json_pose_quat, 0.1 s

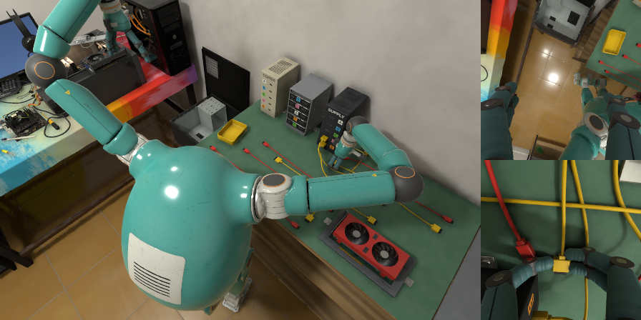R 480 -370 800, 4 11 -99, -98 22 -1, 17, tips 0 -18 130, 12 13 130, -12 18 132. L 328 390 1220, 0 0 -100, 0 -100 0, 126, tips 0 75 145, 12 -74 147, -12 -74 147. Base. Camera -296 -333 1722, 55 28 -79, 41 -91 -4
{"right": {"position": [0.480, -0.370, 0.800], "rotation": [0.051, -0.625, 0.778, 0.032], "gripper": 0.017, "thumb": [0.000, -0.018, 0.130], "index": [0.012, 0.013, 0.130], "middle": [-0.012, 0.018, 0.132]}, "left": {"position": [0.328, 0.390, 1.220], "rotation": [0.001, 1.000, 0.000, 0.001], "gripper": 0.126, "thumb": [0.000, 0.075, 0.145], "index": [0.012, -0.074, 0.147], "middle": [-0.012, -0.074, 0.147]}, "base": [0.000, 0.000, 0.000]}

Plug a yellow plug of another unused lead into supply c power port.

{"right": {"position": [0.479, -0.372, 0.795], "rotation": [0.048, -0.623, 0.780, 0.035], "gripper": 0.001, "thumb": [0.000, -0.011, 0.125], "index": [0.012, 0.006, 0.127], "middle": [-0.012, 0.009, 0.127]}, "left": {"position": [0.329, 0.389, 1.221], "rotation": [0.000, 1.000, 0.000, 0.000]}}
